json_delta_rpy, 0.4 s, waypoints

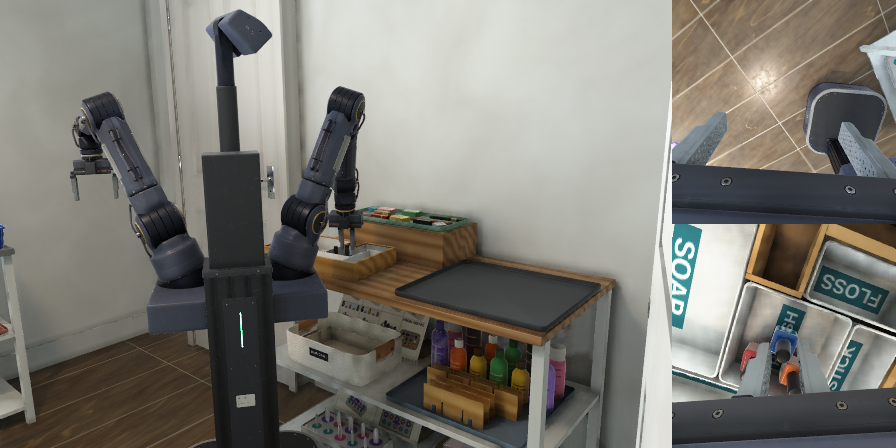R 296 -375 76, 13 -6 -99, -41 -91 0, 24. L 400 436 275, 0 0 -100, 0 -100 0, 110. Base. Camera -1533 2 552, 96 -18 -21, -19 -98 -2

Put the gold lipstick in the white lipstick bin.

{"right": {"position": {"x": 46.5, "y": -37.6, "z": 66.0}, "rotation": {"roll": 1.0, "pitch": 1.6, "yaw": -6.5}, "grip": 0.59}, "left": {"position": {"x": -0.9, "y": 0.9, "z": 0.1}, "rotation": {"roll": 0.0, "pitch": -0.1, "yaw": 0.0}}, "base": {"forward": 0.1, "left": 0.1, "turn_left": 0.0}}
